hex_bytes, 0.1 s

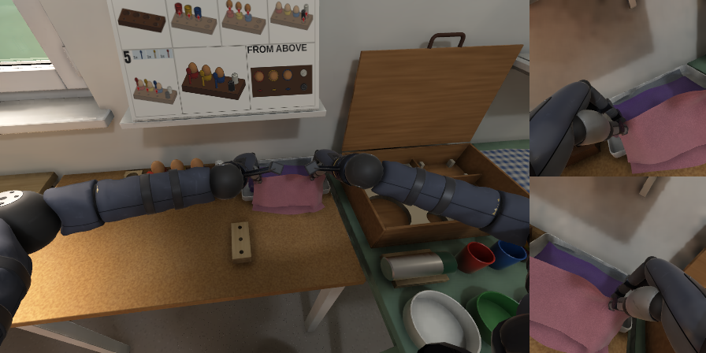R 143 497 481, -20 96 21, -6 -23 97, 0, tips 15 45 125, 16 58 127, 7 45 63, -10 43 56, -22 41 51. L -18 490 465, 29 92 25, 10 23 -97, 0, tips 16 -44 125, 17 -57 127, 6 -45 63, -10 -43 56, -22 -42 51. Base. Head -12 46. Camera 617, 0 72 69, 100 0 0

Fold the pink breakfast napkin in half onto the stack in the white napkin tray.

81084C8117F17F87EAFFF8008008008008008008008008008008008008008008007F37C2813817810806FE7800800800800800800800800800800800800800800800800800800800800
